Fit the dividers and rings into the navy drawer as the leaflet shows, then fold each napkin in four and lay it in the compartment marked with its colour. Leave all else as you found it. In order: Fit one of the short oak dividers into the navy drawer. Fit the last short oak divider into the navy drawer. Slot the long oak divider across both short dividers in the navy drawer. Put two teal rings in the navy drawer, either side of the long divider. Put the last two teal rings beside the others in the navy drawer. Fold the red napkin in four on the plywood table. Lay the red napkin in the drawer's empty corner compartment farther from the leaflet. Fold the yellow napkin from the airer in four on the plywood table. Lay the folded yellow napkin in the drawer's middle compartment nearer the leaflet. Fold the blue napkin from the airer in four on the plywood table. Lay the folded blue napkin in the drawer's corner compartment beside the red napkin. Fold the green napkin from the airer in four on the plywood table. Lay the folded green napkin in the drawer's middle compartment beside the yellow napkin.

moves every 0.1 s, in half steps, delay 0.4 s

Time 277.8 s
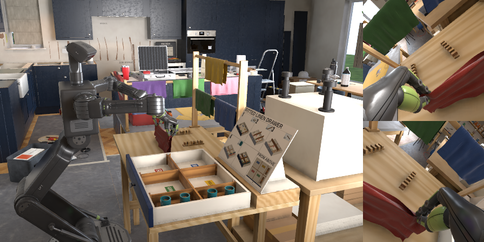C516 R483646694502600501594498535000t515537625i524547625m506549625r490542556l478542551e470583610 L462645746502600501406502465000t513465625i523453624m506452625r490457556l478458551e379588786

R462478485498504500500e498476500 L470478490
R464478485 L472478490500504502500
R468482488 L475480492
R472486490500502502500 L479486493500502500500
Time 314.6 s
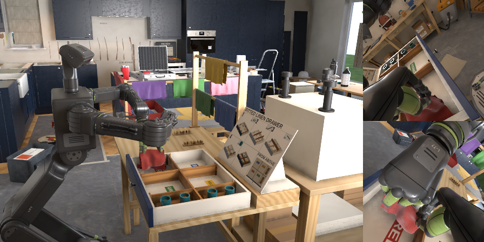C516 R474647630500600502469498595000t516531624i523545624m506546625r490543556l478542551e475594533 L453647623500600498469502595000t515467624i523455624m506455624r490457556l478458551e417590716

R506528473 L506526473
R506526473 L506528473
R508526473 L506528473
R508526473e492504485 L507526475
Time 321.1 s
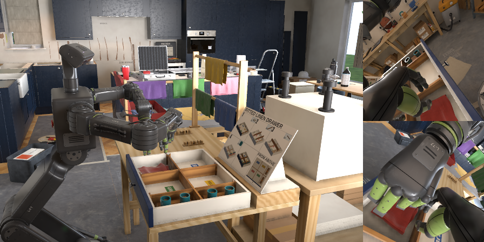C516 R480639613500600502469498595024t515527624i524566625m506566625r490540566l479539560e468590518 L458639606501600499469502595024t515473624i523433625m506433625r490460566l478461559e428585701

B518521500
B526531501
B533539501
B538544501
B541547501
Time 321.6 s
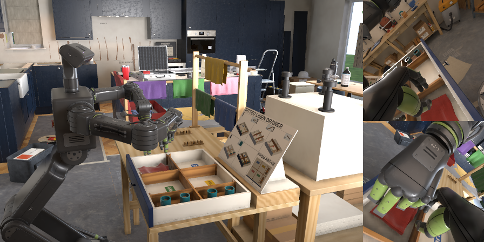C516 R481639615500600502469498595024t515527624i524566625m506566625r490540566l479539560e470590524 L459639608501600499469501595024t515473624i523433625m506433625r490460566l478461559e430586706

B542549501
B540548501
B538544501
B533539501
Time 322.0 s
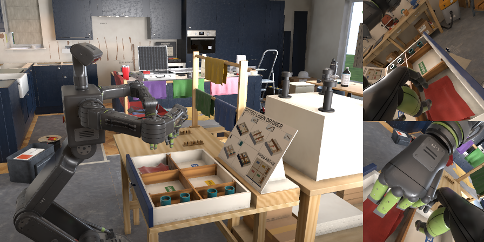C516 R488639638500600502468498595024t515527624i524566625m506566625r490540566l479539560e478590547 L467639630501600499468501595024t515473624i523433625m506433625r490460566l478461559e437586729

L497500496500500500500 B527531501
B519523501
B511513500
hold
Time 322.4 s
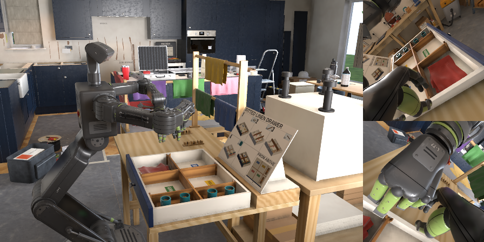C516 R497639663500600502468498595024t515527624i524566625m506566625r490540566l479539560e486590571 L475639656501600499468502595024t515473624i523433625m506433625r490460566l478461559e445586753

hold
hold
hold
hold
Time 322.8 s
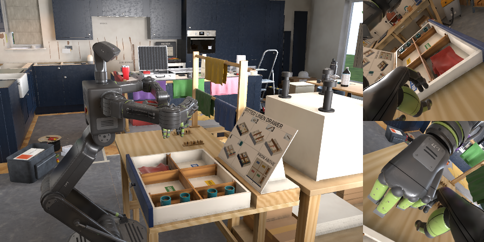C516 R499639674500600501468499595024t515527624i524566625m506566625r490540566l479539560e489590579 L478638667501600498468502595024t515473624i523433625m506433625r490460566l478461559e447586761

hold
hold
R504494499502504500500t500495500i500505500m500505500 L503494506500496500500t500505500i500495500m500495500
R508484501502506500500t500489500i500511500m500511500 L506484515498494498500t500511500i500489500m500489500
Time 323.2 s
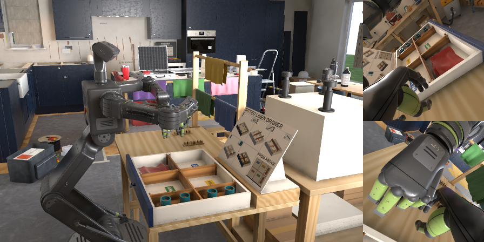C516 R500639673500600502468498595024t515527624i524566625m506566625r490540566l479539560e489590579 L478638666501600499468502595024t515473624i523433625m506433625r490460566l478461559e447586761

R512474502502510500500 L509476523498490498500
R515470504502512500500 L512470529498488498500
R519462505504516499500 L515460536498484498500
R521454507506520501500 L518452542495482497500
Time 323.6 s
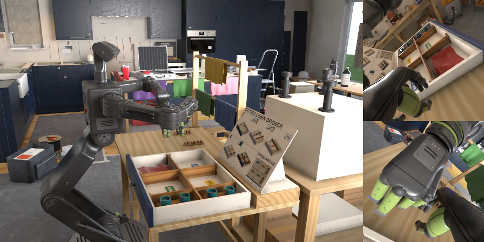C516 R501636673500600503471497596038t515520624i524574625m507574625r490540566l479539560e489590579 L479636668502600498465503594038t515480625i523426625m506426625r490460566l478461559e446585763

R523444507506522501500 L521446548495480497500
R525440507506524499500 L522442553495478497500
R527438508506524499500 L522440555495476497500e463466536
R527438508508524499500 L524438555495476497500e462462532
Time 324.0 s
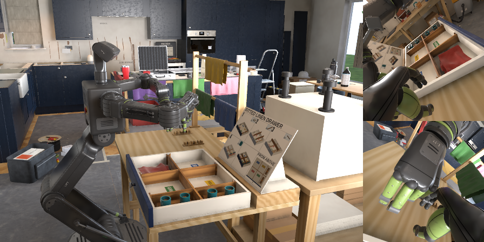C516 R505627675500600506484494598046t515517624i524577625m507577625r490540566l479539560e488587578 L482627676504600495454506589046t515483624i523423625m506423625r490460566l478461559e442581769

R527438508508524499500e498470500 L524440555495476497500
R527440506506524501500 L524440555495476497500
R527438508506524501500 L522438553495476497500
R527440508506524499500 L524440555495476497500
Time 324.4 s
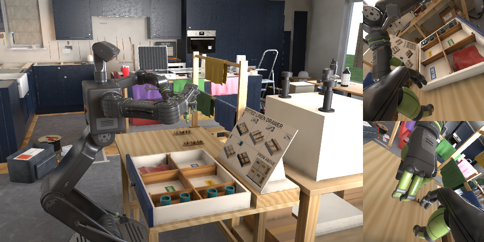C516 R510615677502599510499490599046t515516624i524577625m507577625r490540566l479539560e488583578 L487615687507599493441510580046t515484624i523423625m506423625r490460566l478461559e434574777

R527440506506524499500 L524440555495476495500
R525438508508524499500 L524438553495476495500
R525438508508526499500 L524438553495476497500
R525438508506526499500e500464514 L524440553495476497500
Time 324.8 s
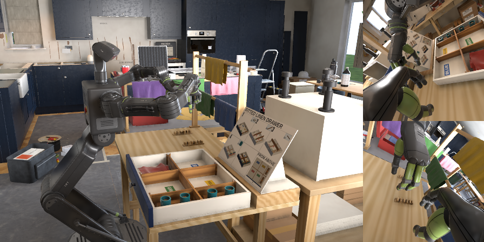C516 R516601679504599514517485597046t515516624i524577625m507577625r490540566l479539560e488577579 L491601699512599491428515568046t515484624i523423625m506423625r490460566l478461559e426569782

R526438512506524497500e501460520 L526438553497474494500
R525438517507524495500e501462522 L525438551499474492500
R523440519507526495500 L527440551499474492500
R521440519507526495500 L527440551499476492500
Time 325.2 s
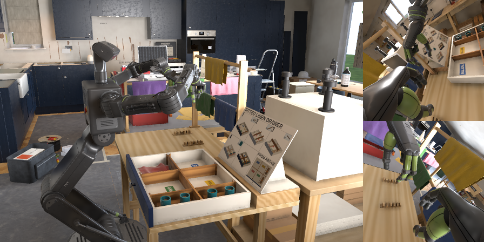C516 R521587681507598518535481592046t515516624i524577625m507577625r490540566l479539560e489571582 L496587711517598490418520553046t515484624i523423625m506423625r490460566l478461559e421565785

R519440522507526493500 L529438550499476492500e487470494
R520440523507524493500 L529438550499474490500
R520440523505524493500 L529440548501474490500
R521438523507526493500 L529440548501474490500
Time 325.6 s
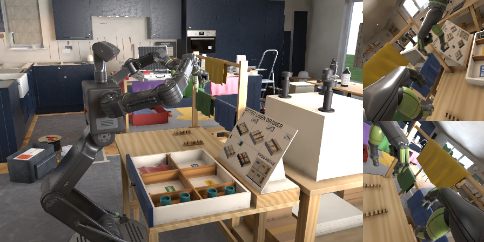C516 R526574685514597521551475583046t515516624i524577625m506577625r490540566l479539560e489563587 L502574722524597492410525536046t515484624i523423625m506423625r490460566l478461559e417560785

R520438525507526493500e492454542 L529438548499474490500
R520440523507526493500e490452544 L529438548499474490500
R520440523507526493500e488456546 L531438546501476490500
R521440523507526493500 L531440548501474492500
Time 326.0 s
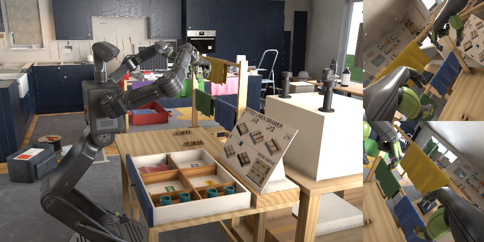C516 R531560691523595522563468571046t515516624i524577625m506577625r490540566l479539560e489555596 L509560733532595496407532519046t515484624i523423625m506423625r490460566l478461559e416554783

R521440523505526493500 L531440548499474492500
R521442523505524493500 L531440548499474490500
R524448525507524491500 L533448546501476490500
R530456526507524491500 L537456545501478490500e516474469
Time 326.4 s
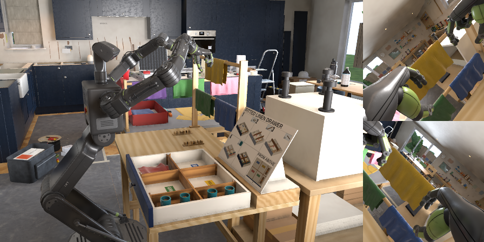C516 R535546697531592522574462555046t515516624i524577625m506577625r490540566l479539560e487546606 L515546745538593502407538501046t515484624i523423625m506423625r490460566l478461559e417549778

R538470529505520493500 L544468542501480490500
R547484530503516493500 L550482539503482492500
R548500527503512493500 L551498533503486493500
R546506522503510493500 L546504528501490494500
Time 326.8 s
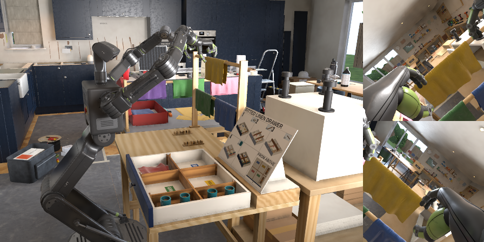C516 R541534702540590519581456540046t515516624i524577625m506577625r490540566l479539560e483539618 L522534755543590508411544484046t515484624i523423625m506423625r490460566l478461559e420543772

R537506517501508496500 L537506519501492496500
R528506514501506496500 L528506512501494496500
R521506509 L521506509
R517506506502502498500 L517506508502498498500
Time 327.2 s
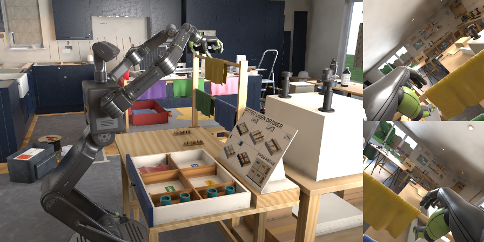C516 R551532709545588517582452530046t515516624i524577625m506577625r490540566l479539560e483539630 L532532764546588513416548475046t515484624i523423625m506423625r490460566l478461559e427543766

L510504503
hold
hold
hold
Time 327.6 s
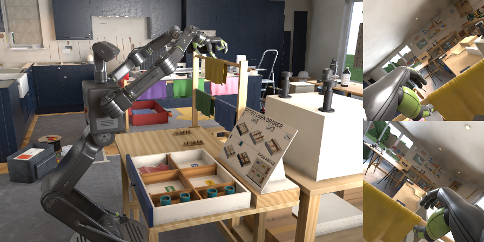C516 R556533712547587516582450528046t515516624i524577625m506577625r490540566l479539560e482540636 L537533767547587515417549473046t515484624i523423625m506423625r490460566l478461559e431544763

R502502498
hold
L501500496
hold
L501500496
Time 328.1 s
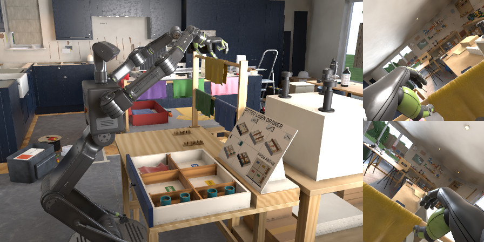C516 R556533712547587516582450527046t515516624i524577625m506577625r490540566l479539560e482540637 L538533767547587516418550473046t515484624i523423625m506423625r490460566l478461559e431544763

hold
hold
R506512499 L506512499
R510522501e502502500 L512522500
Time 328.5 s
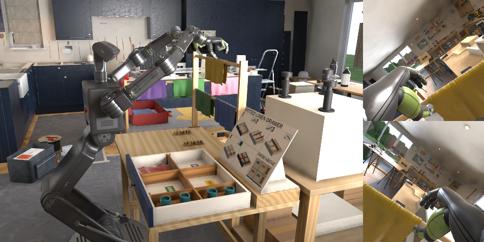C516 R556533712547587516582450527046t515516624i524577625m506577625r490540566l479539560e482541637 L538533767547587516418550473046t515484624i523423625m506423625r490460566l478461559e431544762

R516530502 L516530502
R516528502 L516530502
R514530502 L515530504
R514528502 L514528502
R510522501 L510522501
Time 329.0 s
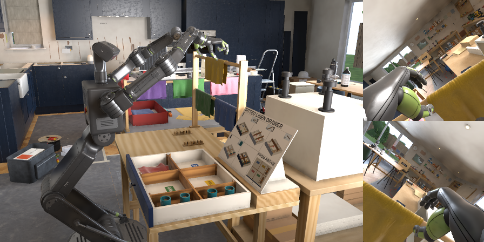C516 R558536712547587516582450527046t515516624i524577625m506577625r490540566l479539560e483541636 L540536767547587516418550473046t515484624i523423625m506423625r490460566l478461559e432546763

R508514499 L506512499
L502506498
hold
hold
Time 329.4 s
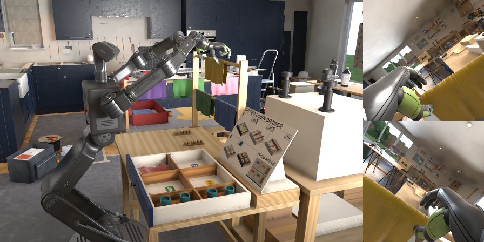C516 R561542714547587516582450528046t515516624i524577625m506577625r490540566l479539560e485544637 L543542768547587516418550473046t515484624i523423625m506423625r490460566l478461559e433549764

hold
hold
hold
R499502496
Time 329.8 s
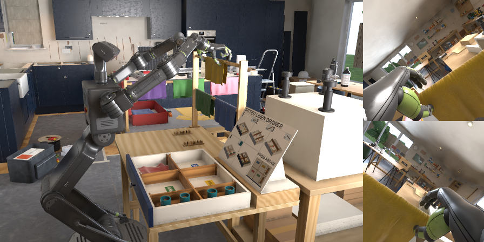C516 R561543713547587516582450528046t515516624i524577625m506577625r490540566l479539560e485544637 L543543768547587516418550473046t515484624i523423625m506423625r490460566l478461559e434549764

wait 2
R501502496
hold
Rt500506500i500495500m500495500 Lt500494500i500504500m500505500
hold
Ri500495500m500495500 Li500504500
Rt500504500i500495500m500495500 Lt500496500i500504500m500504500
Rt500504500i500495500m500495500 Lt500496500i500504500m500504500
Rt500504500i500495500m500495500 Lt500496500i500504500m500504500
Rt500504500i500495500m500495500 Lt500496500i500504500m500504500
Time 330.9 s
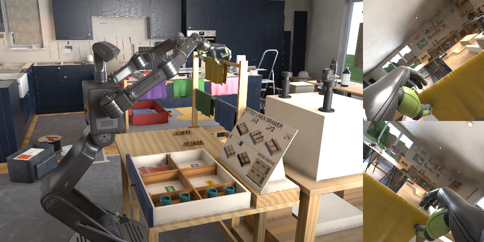C516 R561543713547587516582450528037t515521624i524573625m506573625r490540566l479539560e485544636 L543543768547587516418550473037t515479624i523426625m506427625r490460566l478461559e433549764

Rt500504500i500495500m500495500 Lt500496500i500504500m500504500
Rt500505500i500495500m500495500 Lt500495500i500504500m500504500
Rt500505500i500495500m500495500 Lt500495500i500504500m500504500
Rt500505500i500494500m500494500 Lt500495500i500504500m500504500
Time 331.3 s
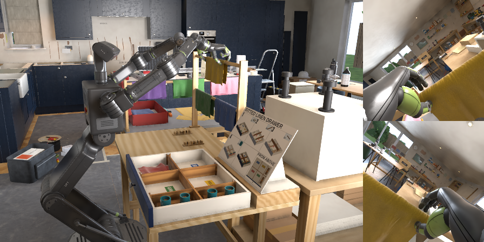C516 R561543713547587516582450528025t515526624i524566625m506566625r490540566l479539560e485544636 L543543768547587516418550473027t515474624i523431625m506432625r490460566l478461559e434549764

Rt500507499i500493499m500493499 Lt500494499i500504500m500504500
Rt500504499i499495499m500497499 Lt500493499i500504500m500505500
R500506498t500511497i498492498m499493497r500500499l500500499 Lt500497499i500505500m500506500
Rt501518495i498489497m499490496r500500497l501500497 L502502498i500506500m500506499
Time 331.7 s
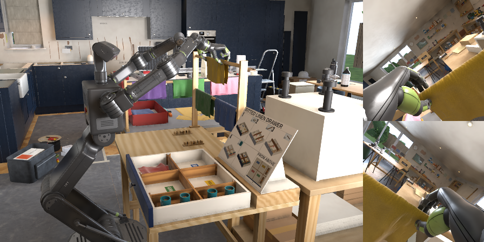C516 R561542713547587516582450527020t515528625i524563626m507564626r490540566l479539560e485544636 L543543768547587516418550473020t515471625i523436625m506436625r490460566l478461559e433549764

Rt502522493i498487496m499488495 Li500507500m500502499
Rr500500497 Li500508499
Rr500500497l501500497 Lt501491498i499506498m500505498
Lt501485496i498509496m499509497r500500498l501500498
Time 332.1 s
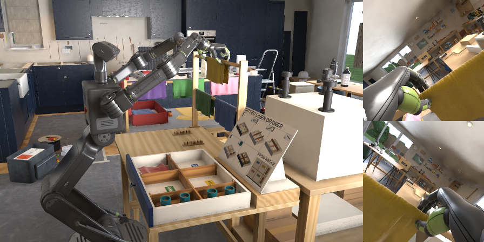C516 R561542713548586516582450527019t515528625i524562627m507563626r490540565l479539559e485544636 L543542768548587516418550473019t515472625i524438626m507438627r490460566l478461559e434549764

Rr500500497 Lt502479494i497512496m499511496r500500497
Rr500501497l500500498 Lt502478493m499512495r500500497l501500497
Rl500500498 Li497512496r500500497
Rr500501498l500501498 Lr500500497l500500498
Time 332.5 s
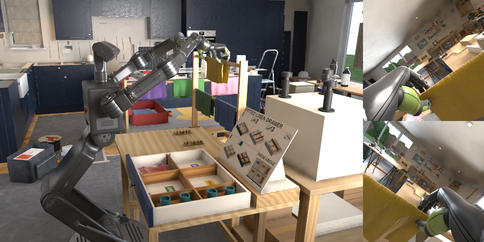C516 R561542713547587516582450527019t515529625i525562627m507563626r490540561l479539555e485544636 L543542769548587516418550473018t515472625i525439627m507438626r490460566l478461559e434549764

Rr500501498 Lr500500497l500500498
Rl500501499 Lr500500497l500500498
R500506498r499501499l500501499 L500502498r500499497l500499498
R500504498r499501499 L497500496l500499498
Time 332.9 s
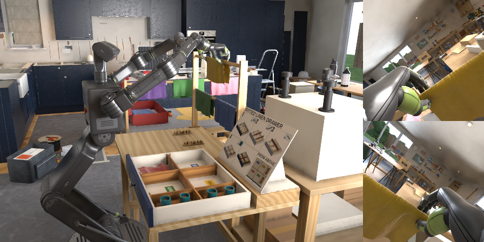C516 R561542713547587516582450527018t515529625i525562627m507563626r490541558l479539553e485544636 L543542768548587516418550473018t515472625i524439627m506439626r490460562l479461556e434549764

R497502496l500501499 L497496496r500499498l500499498
R495498497r500501499 L495494497l500499498
R495496497 L493490495r500499498e492488499
R497500496t501514496i498492497m500493497 L493488495l500499499
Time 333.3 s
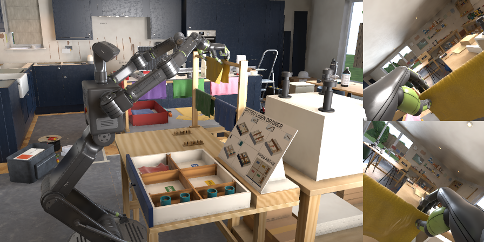C516 R561542713547587516582450527018t515529625i525562627m507563626r490542557l479541552e485544636 L543542768547587516418550473017t514472625i524439626m506439626r490460559l479460554e434549764

R499504496t500504499i499497499m500498499r500500501l500500501 L495492497t502482495m499510496r499499499
R502502498t500504499m500497499 L500502498t501494498i500505498m500502499r499499500
R500500498t500505499i499496499m499496499 Lt500493498m500503499
R497500496t501507498i499495498m499495498 L500500498t501491497i499506498
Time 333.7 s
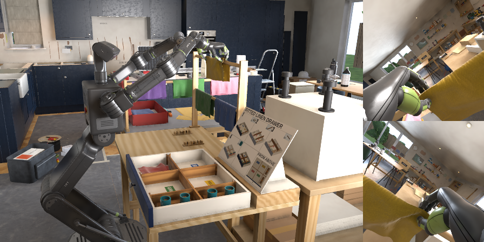C516 R560540713548586516582450527000t516541622i523555625m506556624r490542556l478542551e485543636 L542540768548586516418550473008t515466623i523443625m506443625r490459557l478459551e433547763

R497500496t501509497i499494498m500495498 L499498496t500490497i499507498m500504499r500499500
R499500496t501510496i499493497m500494497 Lm500505498
R499500496r500501499l501500499 L498500498t500489496i499507497
R499500496 L498500498i498508498m500506498
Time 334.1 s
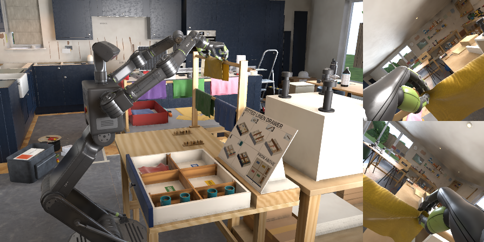C516 R560540713547587516582450528000t516542622i523555625m506556624r490542557l478542552e484543636 L542540768547587516418550473000t516460622i523445625m506446623r490458556l478458551e432547763

Rl500500499
hold
Lt500487496i499508497m499506497
Lm499507497
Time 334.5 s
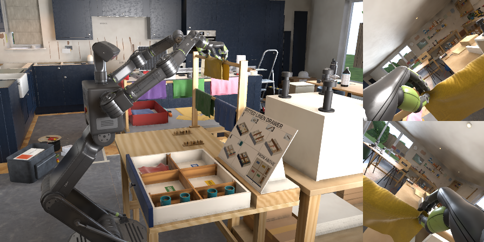C516 R559539713547587516582450528000t516542622i523555625m506555624r490543556l478542551e484543636 L541539768547587516418550473000t517460623i524446625m506446624r490457556l478458551e432547763

R500502498
Lt500487495i498509497
hold
Lt500486494m499506497
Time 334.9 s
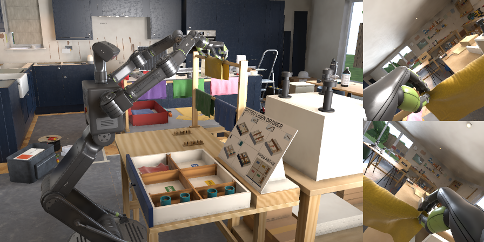C516 R559539713547587516582450528000t516542622i523555625m506555624r490543556l478542551e484543636 L541539768547587516418550473000t517460623i523447625m506447624r490457556l478458551e432547763

hold
Lm500506497
Lt500486495
hold
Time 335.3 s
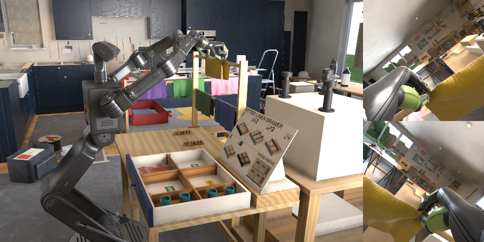C516 R559539713547587516582450527000t516542622i523555625m506555624r490543556l478542551e484543636 L541539768547587516418550473000t517460623i524447626m506449624r490457556l478458551e432547763

hold
hold
Li497510496m499506497
hold
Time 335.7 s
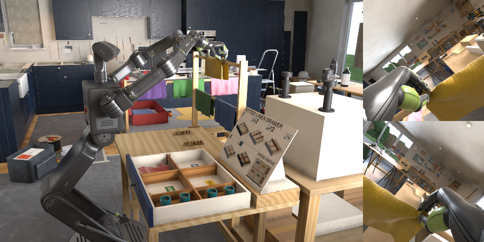C516 R559539713547587516582450528000t516542622i523555625m506555624r490543556l478542551e484543636 L541539768547587516418550473000t517459623i524447626m506449624r490457556l478458551e432547763

Rt502518492i498489496m499490496l501500501 Lt501477490i496514494m499510495
R500500498t503524488i497485494m499487494 Lt502471485i496517492m499513493
Rt503525487m499487493 L499500496i496518492
R499500496i496485493m499487493 Lt503470484m499513492
R499500496t503526487i496485493 L499498496m499513492
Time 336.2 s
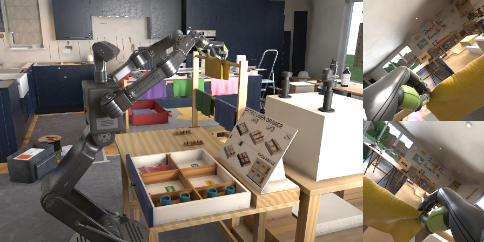C516 R559539713547587516582450528000t516542622i524555625m506555624r490543556l478542551e484543636 L541539768547587516418550473000t517459623i523447626m506450624r490457556l478458551e432547763

R499498496l500500499 L499498496m499510494
R497498496i497484493
L500500498
hold
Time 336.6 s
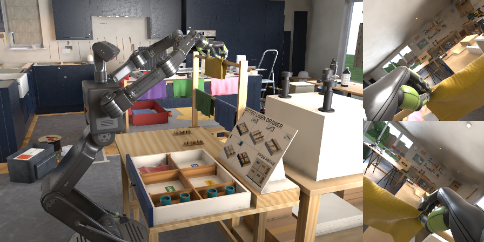C516 R559539713547587516582450528000t515543622i523554625m502552623r490543556l478542551e484543636 L541538768547587516418550473000t518458623i528449625m505454622r490457556l478458551e432546763

Lt501470485i491516493
hold
Ri499482492 Li492518492m499509495
L499500496i496520491
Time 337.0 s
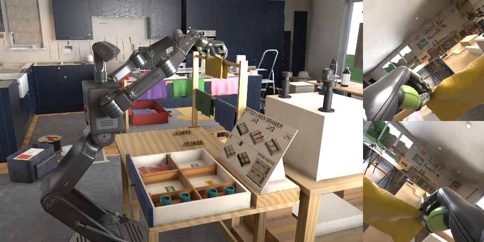C516 R559538713547587516582450528000t514544622i521555625m502551623r490543556l478542551e484542636 L541538768547587516418550473000t519458623i529448625m506455622r490457556l478458551e432546763

R497494494 L495492497
R493482493i492487494 L491482495t501470484
R487472492 L485472494
R480466491 L481466493
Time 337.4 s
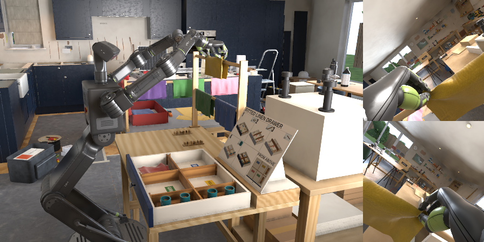C516 R559538713547587516582450528000t516546621i528551624m502551623r490543556l478542550e484542636 L541538768547587516418550473000t518458623i524446626m505455622r490457556l478458551e432546763

R476470487i496484493 L475470492
R472476486 L470476490
R467484484500500502500i498482492 L466484489498498502500
R463492483e490482473 L462490487
